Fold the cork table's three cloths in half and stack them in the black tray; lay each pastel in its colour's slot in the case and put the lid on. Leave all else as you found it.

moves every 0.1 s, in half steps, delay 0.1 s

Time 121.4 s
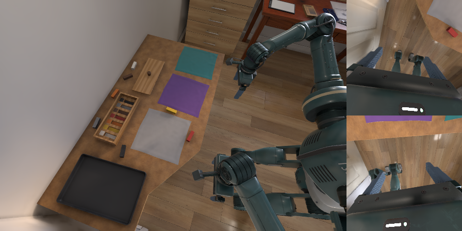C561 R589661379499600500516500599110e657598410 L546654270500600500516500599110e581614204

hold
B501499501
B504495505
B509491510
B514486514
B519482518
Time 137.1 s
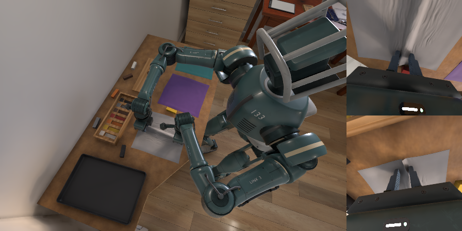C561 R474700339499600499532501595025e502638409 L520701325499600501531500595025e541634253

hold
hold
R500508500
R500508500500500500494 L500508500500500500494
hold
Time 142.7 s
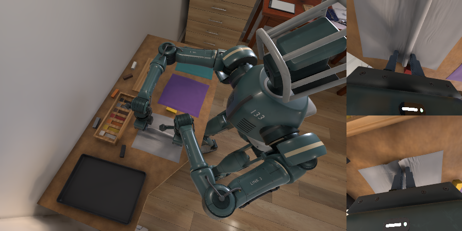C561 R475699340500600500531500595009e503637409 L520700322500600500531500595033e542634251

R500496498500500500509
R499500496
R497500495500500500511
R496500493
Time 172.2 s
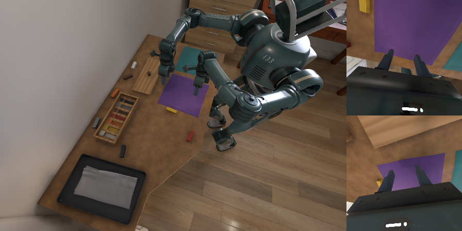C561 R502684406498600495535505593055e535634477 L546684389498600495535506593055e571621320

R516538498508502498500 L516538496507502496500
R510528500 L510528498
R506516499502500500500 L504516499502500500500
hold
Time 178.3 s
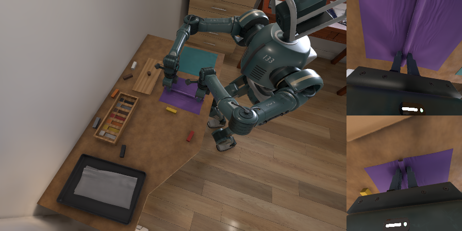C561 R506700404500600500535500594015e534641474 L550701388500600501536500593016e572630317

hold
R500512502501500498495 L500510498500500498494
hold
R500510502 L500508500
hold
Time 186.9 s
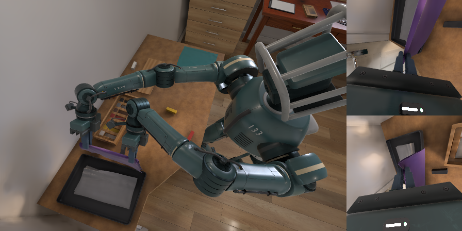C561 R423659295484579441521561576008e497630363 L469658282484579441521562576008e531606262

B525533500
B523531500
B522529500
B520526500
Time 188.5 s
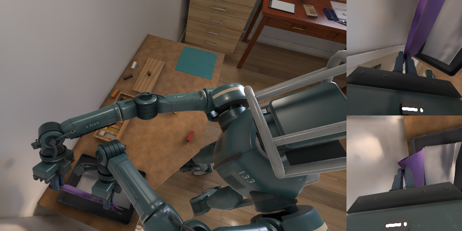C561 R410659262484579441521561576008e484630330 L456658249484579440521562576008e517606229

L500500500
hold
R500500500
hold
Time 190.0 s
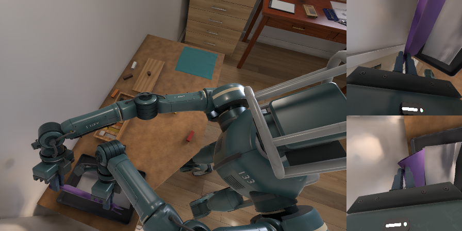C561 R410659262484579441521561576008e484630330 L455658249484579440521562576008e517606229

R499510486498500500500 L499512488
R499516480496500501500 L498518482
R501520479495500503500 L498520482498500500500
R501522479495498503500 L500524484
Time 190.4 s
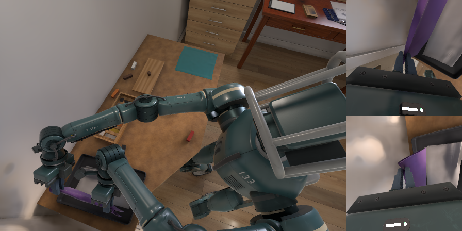C561 R410662258483577439521563575008e484632328 L455661246484578440521562576008e517607227

R500524484494498501500 L501526485
R503524487494498501500 L500526490500498500500
R503522495494500501500 L500524498
R504522507498500500500 L502522508
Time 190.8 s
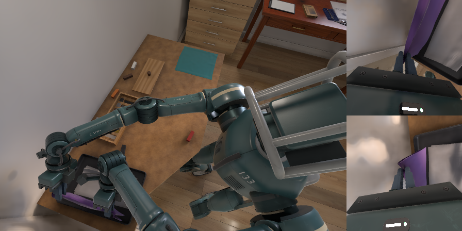C561 R410667256483575436519567572008e484636330 L455667244484578440520562576008e516609225

R504520516 L506520515
R506520523502500500500 L508520523502500500500
R509520527503500497500 L507520529
R509520527503498497500 L507520529502500500500
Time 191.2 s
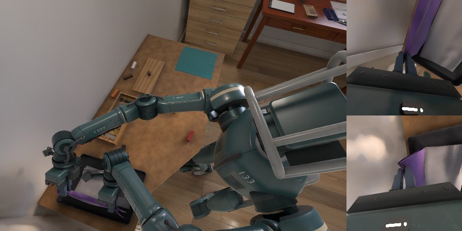C561 R411671260483575437520566573008e483640336 L456672249484579440520562576008e515612228

R508522525506498499500 L506520525504500499500
R508522523506500499500 L506520523
R506520523506500499500 L506520523504500499500
R506520525506500499500 L506522523
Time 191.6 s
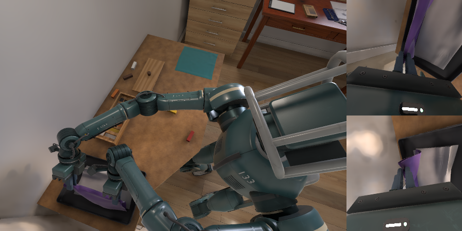C561 R413676266484578440520562576008e483642341 L458676254485580442520560578008e514615231

R508522523506500499500 L506522523504500499500
R506522523506500499500 L506520523
R506522523505500497500 L508520523502500500500
R506522523505500497500 L508522523504500499500
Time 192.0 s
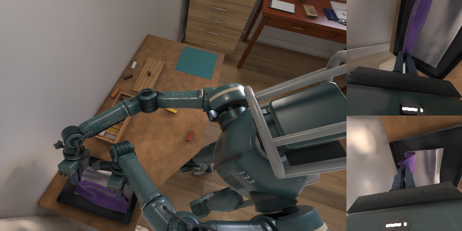C561 R414681271485581443521559578008e483644346 L459681259486581444521558579008e514617234

R506522523504500499500 L505522521
R507522521504500499500 L505522521504500499500
R505522521 L505522521504502499500
R505522521502500500500 L505522521506500499500
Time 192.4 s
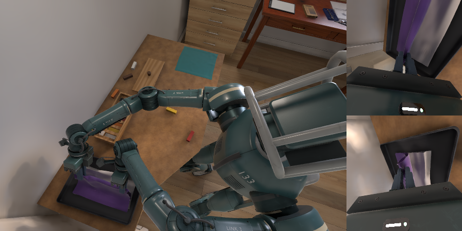C561 R415686276486582445521557580008e484646350 L461686264486583446522556580008e513620236

R507522521 L505522521506500499500
R507522521502500500500 L505524521506500499500
R505522521 L507524521
R505522519502500500500 L507520519504500499500
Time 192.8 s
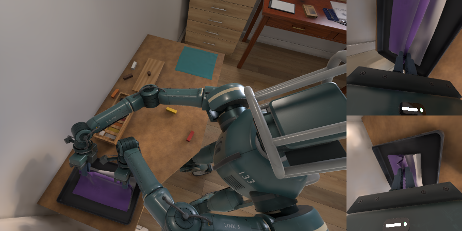C561 R417691281486583446521556580008e485648355 L462691269487585449522552582008e513624239

R504520517 L504518516504500499500
R503514514502500500500 L503516514504500499500
R502510508 L502510510
R501506504 L501504504
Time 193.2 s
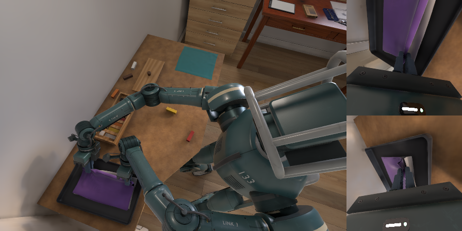C561 R417694283486584447522555581008e486649357 L463694272488587451522550584008e513626240

R500502502
hold
L500500500
R500500500500500500510 L500500500500500500510
R500498500500500500506 L500500500500500500507
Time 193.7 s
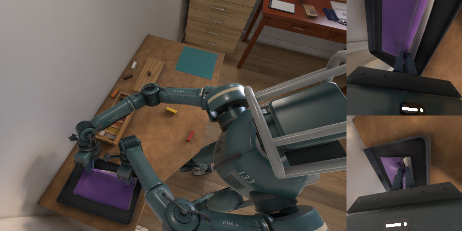C561 R417694284486584447522554581008e486650357 L463694272487587451522550584008e513626241

R500498498500500500507 L500498498500500500511
R499498496 L499498496
R499498496 L499498496
hold
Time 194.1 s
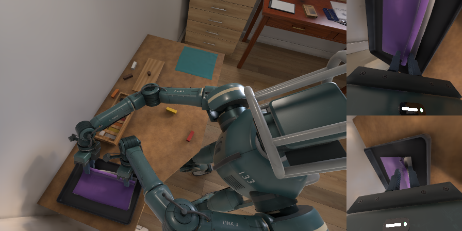C561 R417694283486584447522554581024e486650357 L462694271487587451522550584024e513626240

hold
hold
R501498504502500500500 L501496506502500500500
R502494510504500499500 L503494512504500499500
R504488517506500499500 L504490516506500499500
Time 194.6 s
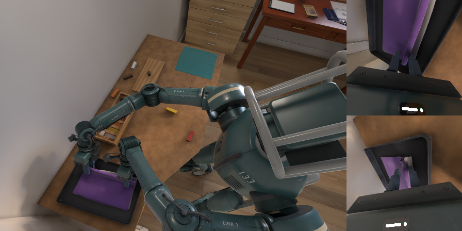C561 R417694284486584448522554582024e486649357 L463693272488587452522549584024e513625240

R505486521506500499500 L507486519508500498500
R505482521508500498500 L507482521508500498500
R507480519510498498500 L505480519508500498500
R505478513510498498500 L503478514510500498500
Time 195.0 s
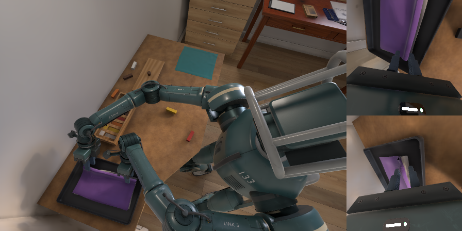C561 R419690288487587453522549584024e486646359 L464690276489590457523544587024e513624240

R502478510510500498500 L502478508510500498500
R501478504512500497500 L501476506510500498500
R500476502514500497500 L500476502510500498500
R500474502516500496500 L500476500512500497500
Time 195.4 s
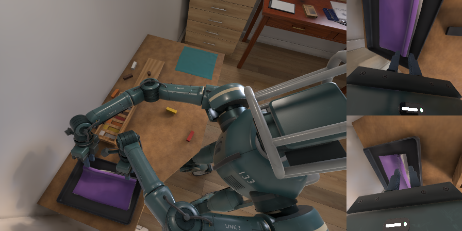C561 R419685290489591460523541588024e484641357 L464685278490593464523538590024e513621237

R499474502514500497500 L500474500512500497500
R500474498512500497500 L500474500510500498500
R500476498512500497500 L500478500508500498500
R500480498510500498500 L500482498506500499500
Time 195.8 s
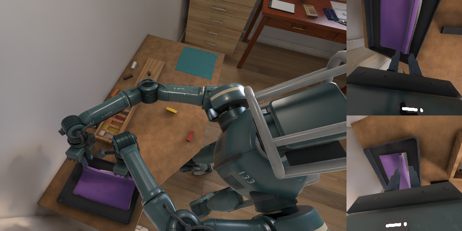C561 R419679290492595469524532592024e483636351 L464679278492595471524530592024e513618233

R500488498506500499500 L500486498504500499500
R500494498
R500498500502500500500
hold
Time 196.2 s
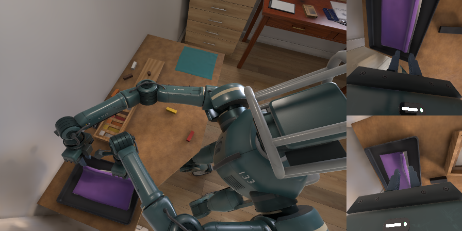C561 R419677290493596473524528593024e483635349 L464677278492596474524527593024e514617232

hold
B500499500
B499498500
L500500500 B497496500
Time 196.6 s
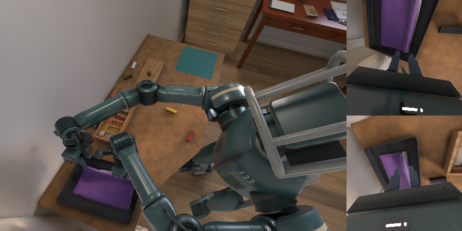C561 R419677290493596474524527593024e483635349 L464677278493596474524527593024e514617233

B495494500
B493491500
B492489500
B491487500
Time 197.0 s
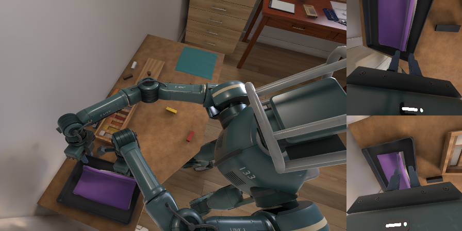C561 R421677294493596474524527593024e485635353 L466677282493596474524527593024e515617237

B490486499
B488484499
B487482500
B485479500
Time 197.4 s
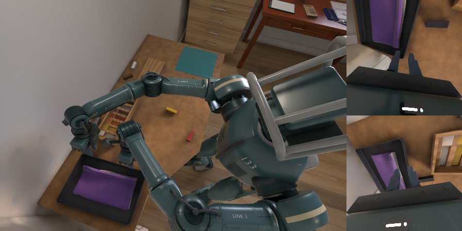C561 R424677303493596474524527593024e488635362 L469677291492596474525527593024e518617245

B484477500
B483476500
B482475500
B480473499
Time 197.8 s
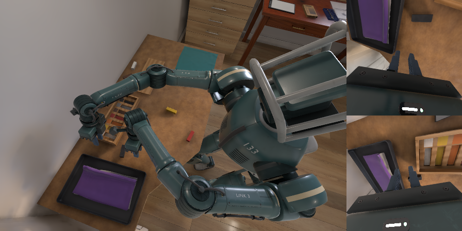C561 R429677315493596474524527593024e493635374 L474677303492596474525527593024e523617257

B479471499
B478469499
B477468500
B476467500
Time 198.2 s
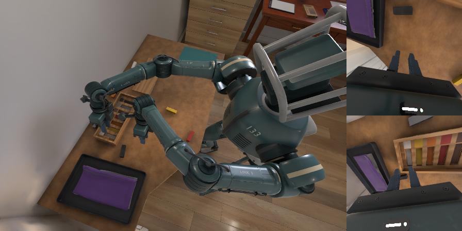C561 R435677331493596474524527593024e499635389 L480677319492596474525527593024e529617273

B476466500
B475465499
B474464499
B473463499
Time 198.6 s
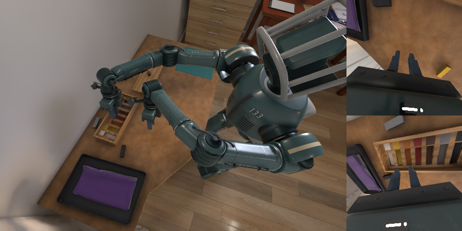C561 R442677349492596474524527593024e506635407 L487677337492596474525527593024e536617291

B473462500
B473462500
B472461499
B471461499
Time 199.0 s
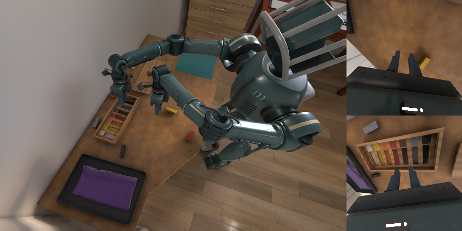C561 R449677368492596474525527593024e513635427 L494677356492596474525527593024e543617311

B471461499
B472460500
B472460500
B471460499
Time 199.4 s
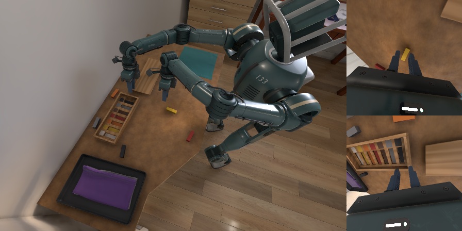C561 R457677389492596474525527593024e521635447 L502677377492596474525527593024e551617331

B471460499
B472461500
B472461500
B472462499
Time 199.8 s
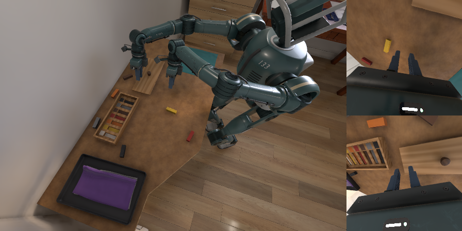C561 R464677407492596474525527593024e527635463 L509677395492596474525527593024e557617346

B473462499
B474463499
B474464500
B474465500
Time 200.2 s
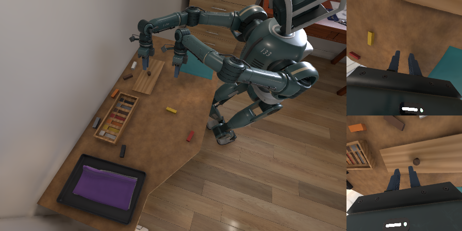C561 R472677429492596474525527593024e537635487 L517677416492596474526527593024e566617370

B475466499
B476467499
B477468500
B478469500
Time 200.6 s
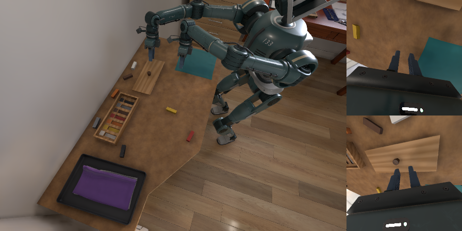C561 R479677446492596474525527593024e544635504 L524677433492596474526527593024e573617387

B479471499
B481473499
B482474500
B483475500
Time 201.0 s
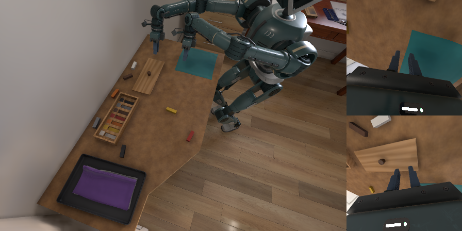C561 R485677460492596474525527593024e550635518 L530677448492596474526527593024e578617401

B484477500
B485480500
B486482500
B487483499
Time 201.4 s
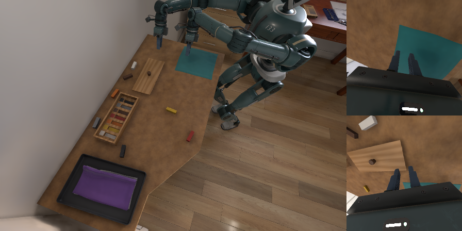C561 R489677471492596474525527593024e554635529 L534677458492596474526527593024e583617412

B489485499
B491487500
B493489500
B494491500
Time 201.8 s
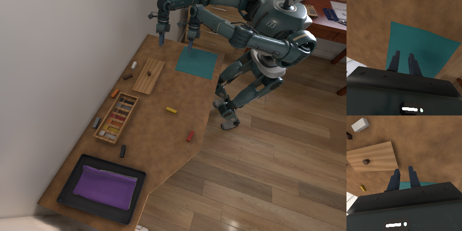C561 R492677478492596474525527593024e557635536 L537677465492596474526527593024e585617419

B495493500
B497496500
B498498500
hold
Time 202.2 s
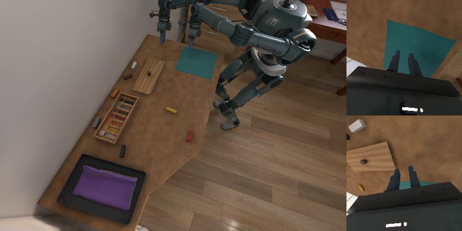C561 R493677480492596474525527593024e558635538 L538677468492596474526527593024e586617421

hold
hold
hold
R514500499502500500503 L514500497502500500503
R530500497504500499508 L530500495504500499508
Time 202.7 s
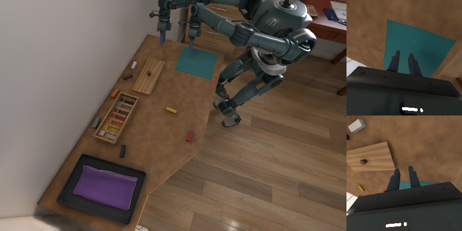C561 R494677480492596474526527593027e558635539 L539677468492596474526527593027e586617420

R546502495506502499500 L545500491506500499500
R556504493507502496506 L557502488508502498506
R562506491509502496500 L563506487509502496500
R566508490509502496506 L565508486509502496506
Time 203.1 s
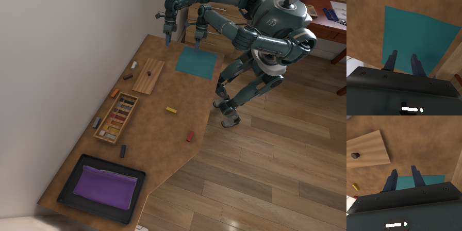C561 R506678479493598480527521594038e559635545 L551678465493598480527521594038e588615409

R564510493509500496500 L563510489509502496500
R558512494511500495507 L559512490511500495507
R554514493511502495500 L553514489511500495500
R550514492511502495504 L549514490511502495504
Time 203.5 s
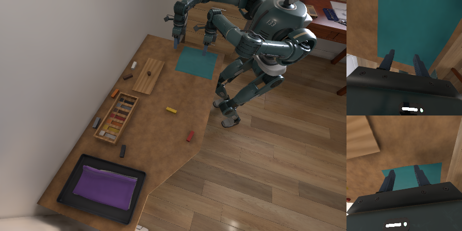C561 R519680477496599488529513595051e559636548 L564680463496599488529513595051e590616398

R544518494511502495500 L546516493511502495500
R540522494510502498500 L540522494509500496500
R534532496510500498500 L532532494509500496500
R526538498509500496500 L526540496510502498500
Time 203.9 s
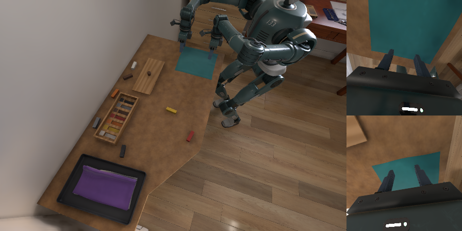C561 R528686476498600496530505595055e559637547 L573685461498600496530505595055e591620391

R517536496507500496500 L518538498508502498500
R512528497505500497500 L510528500505500497500
R506516501 L506516501
hold
